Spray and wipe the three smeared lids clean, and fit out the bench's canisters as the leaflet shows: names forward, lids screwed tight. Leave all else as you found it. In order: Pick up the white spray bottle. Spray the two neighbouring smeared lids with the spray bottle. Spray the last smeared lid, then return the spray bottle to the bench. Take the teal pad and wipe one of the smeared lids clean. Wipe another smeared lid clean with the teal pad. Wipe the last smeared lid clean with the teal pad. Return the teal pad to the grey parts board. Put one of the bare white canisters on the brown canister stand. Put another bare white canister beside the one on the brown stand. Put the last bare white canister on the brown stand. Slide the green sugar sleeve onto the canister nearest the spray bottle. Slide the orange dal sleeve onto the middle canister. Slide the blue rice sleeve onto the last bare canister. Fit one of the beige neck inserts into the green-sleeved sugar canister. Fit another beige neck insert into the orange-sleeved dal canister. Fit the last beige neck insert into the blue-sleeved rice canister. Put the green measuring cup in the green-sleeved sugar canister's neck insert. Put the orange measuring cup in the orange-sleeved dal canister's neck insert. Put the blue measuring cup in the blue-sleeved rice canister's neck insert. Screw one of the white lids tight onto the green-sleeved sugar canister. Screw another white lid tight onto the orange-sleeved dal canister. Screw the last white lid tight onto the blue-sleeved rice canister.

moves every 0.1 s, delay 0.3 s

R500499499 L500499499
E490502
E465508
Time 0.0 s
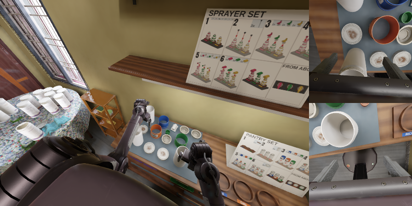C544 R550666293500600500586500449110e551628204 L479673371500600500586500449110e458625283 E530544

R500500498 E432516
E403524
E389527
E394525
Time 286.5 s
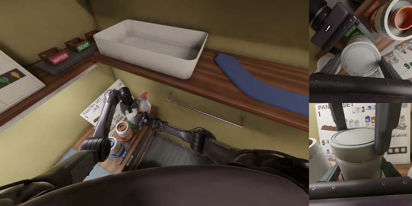C553 R455684356412524541542500591088e553613282 L458669355500600500401500483089e443609275 E493553

L501499498500549500500e489489513
L500500499500537500500
L500501498500523500500
L500500498500511500500
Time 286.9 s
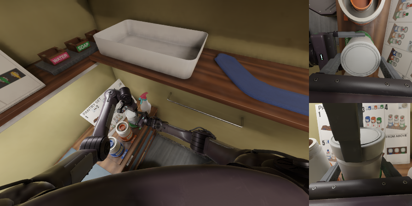C553 R455684356412524541542500591088e553613282 L458669355500600501418500558089e442608276 E493553

hold
hold
hold
hold
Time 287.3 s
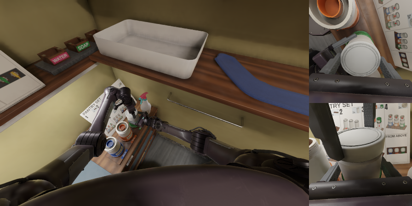C553 R455684356412524541542500591088e553613282 L458669355500600500447500585089e439605279 E493553

R500498498
R500497497
hold
hold
L500500498500499500512
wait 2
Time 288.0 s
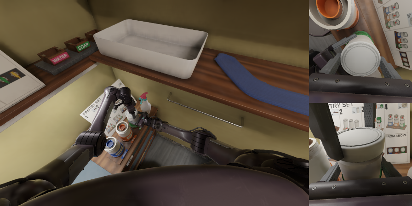C553 R455684356412524541543500590088e554613282 L458669354501600500448500585089e439605279 E493553

hold
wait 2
L501499499500496500500
R501499499 L501499499500477500500
L501498498500457500500e511509490
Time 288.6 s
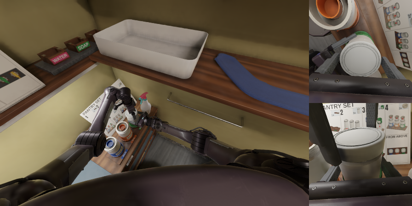C553 R455683355412524541542500591088e554613282 L458670354501600500448500585101e439605279 E493553

L501498498500448500500
L501498498500446500500
L500498498500446501500
L500499498500446501500
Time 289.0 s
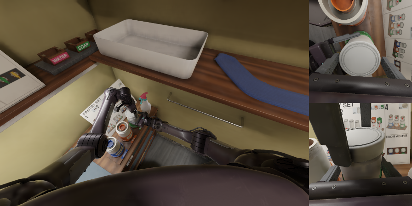C553 R455683355412524541542500591088e554613282 L458670355501600500422501563101e441608277 E493553

L501499499500447500500
L500499499500447500500
L500499499500446500500
L501499499500446501500
